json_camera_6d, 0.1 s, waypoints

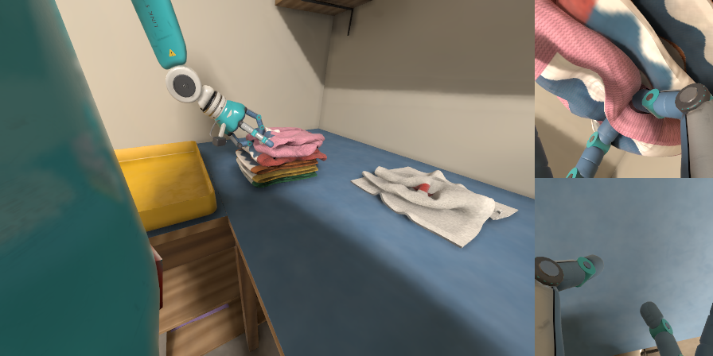R 500 85 -46, 0 87 48, -64 37 -67, 46, tips 0 -30 123, 96 0 108, 0 29 123, -97 0 108. L -26 -117 506, 70 39 59, -57 81 13, 16, tips 0 18 120, 94 0 111, 0 -11 118, -94 0 110. Base. Head 52 29. Camera 256, 0 -88 -48
{"right": {"position": [0.500, 0.085, -0.046], "rotation": [0.765, 0.310, -0.565, -0.644, 0.372, -0.668], "gripper": 0.046, "thumb": [0.000, -0.030, 0.123], "index": [0.096, 0.000, 0.108], "middle": [0.000, 0.029, 0.123], "ring": [-0.097, 0.000, 0.108]}, "left": {"position": [-0.026, -0.117, 0.506], "rotation": [0.430, 0.425, -0.797, -0.565, 0.815, 0.129], "gripper": 0.016, "thumb": [0.000, 0.018, 0.120], "index": [0.094, 0.000, 0.111], "middle": [0.000, -0.011, 0.118], "ring": [-0.094, 0.000, 0.110]}, "base": [0.000, 0.000, 0.000], "head": [0.901, 0.500]}

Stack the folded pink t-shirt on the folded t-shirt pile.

{"right": {"position": [0.500, 0.085, -0.047], "rotation": [0.765, 0.309, -0.565, -0.644, 0.365, -0.673], "gripper": 0.046, "thumb": [0.000, -0.031, 0.123], "index": [0.097, 0.000, 0.108], "middle": [0.000, 0.029, 0.123], "ring": [-0.098, 0.000, 0.108]}, "left": {"position": [-0.026, -0.119, 0.505], "rotation": [0.430, 0.425, -0.797, -0.565, 0.815, 0.129], "gripper": 0.036, "thumb": [0.000, 0.025, 0.123], "index": [0.096, 0.000, 0.108], "middle": [0.000, -0.025, 0.123], "ring": [-0.096, 0.000, 0.108]}, "base": [0.000, 0.000, -0.001], "head": [0.895, 0.501]}
